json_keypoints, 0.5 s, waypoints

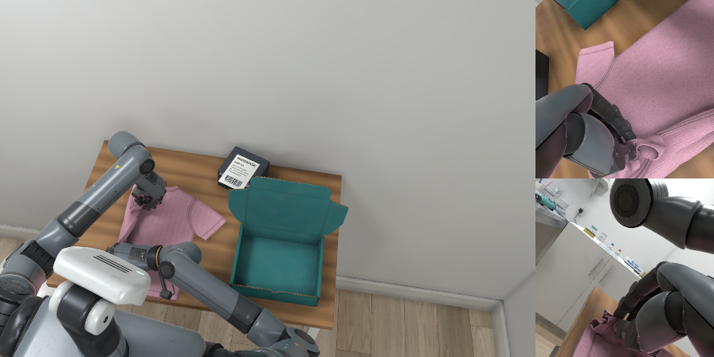R 360 204 39, -6 54 -84, -11 83 55, 0, tips 17 44 121, 25 59 124, 6 59 124, -13 53 121. L 574 203 49, -6 38 -92, -12 92 38, 0, tips 17 -41 122, 24 -56 124, 6 -55 124, -13 -50 121. Base. Camera -161 -246 1323, 59 8 -81, 24 -97 8
{"right": {"points": [367.0, 139.0, 139.2, 361.1, 196.0, 33.4, 358.9, 212.6, 44.3], "thumb": [17.0, 43.5, 121.0], "index": [24.6, 58.7, 124.4], "middle": [5.6, 58.6, 124.4], "ring": [-13.1, 53.4, 121.4]}, "left": {"points": [581.1, 157.6, 159.6, 572.6, 212.4, 52.7, 575.1, 194.1, 45.0], "thumb": [17.5, -41.3, 121.8], "index": [24.3, -56.4, 124.5], "middle": [5.6, -54.6, 123.8], "ring": [-12.8, -49.9, 121.2]}, "base": [0.0, 0.0, 0.000]}

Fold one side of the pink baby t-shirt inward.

{"right": {"points": [368.8, 132.2, 132.9, 361.8, 193.9, 29.7, 359.8, 210.0, 41.4], "thumb": [20.0, 63.5, 111.1], "index": [23.6, 42.2, 118.1], "middle": [5.6, 50.3, 121.2], "ring": [-13.2, 52.9, 121.4]}, "left": {"points": [581.1, 145.3, 148.0, 573.0, 204.1, 43.2, 575.4, 186.1, 34.8], "thumb": [20.5, -63.8, 111.1], "index": [23.4, -39.9, 117.4], "middle": [5.6, -48.2, 120.7], "ring": [-12.9, -49.9, 121.2]}}
